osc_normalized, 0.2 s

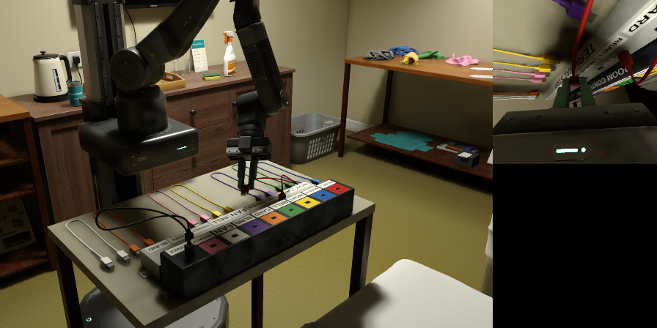R 454 62 77, 46 -53 -71, 83 55 13, 16. Base. Camera 1253 -632 566, -70 61 -38, 66 75 0

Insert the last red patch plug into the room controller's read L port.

[0.080, 0.075, 0.219, 0.237, -0.107, 0.255, 1.00, 0.000, 0.000, 0.000]
